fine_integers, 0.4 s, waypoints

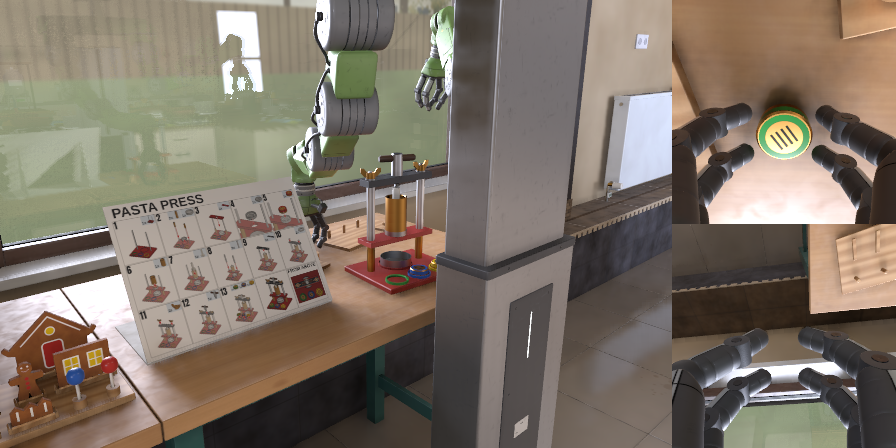R 535 -513 384, 24 -3 -97, 9 100 0, 22, tips 18 -19 146, 18 19 147, -18 19 147, -18 -19 147. L 541 -9 21, 0 0 -100, 0 100 0, 48, tips 18 32 147, 18 -32 146, -18 -33 146, -18 32 147. Base. Camera -649 826 509, 75 -60 -28, -63 -78 -2
53519,-51265,38406,1326,28960,-210,2206,1846,-1909,14614,1842,1897,14671,-1842,1940,14666,-1842,-1879,14654,54107,-948,2060,30,31415,59,4791,1813,3153,14686,1842,-3238,14615,-1842,-3254,14629,-1842,3193,14690,0,0,0

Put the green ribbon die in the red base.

53520,-51261,38410,1325,28961,-213,2259,1851,-1908,14619,1842,1852,14665,-1842,1916,14661,-1842,-1993,14630,54132,-952,2057,30,31415,58,1952,1813,1942,14692,1842,-1524,14693,-1842,-1526,14708,-1842,1559,14698,-15,1,0
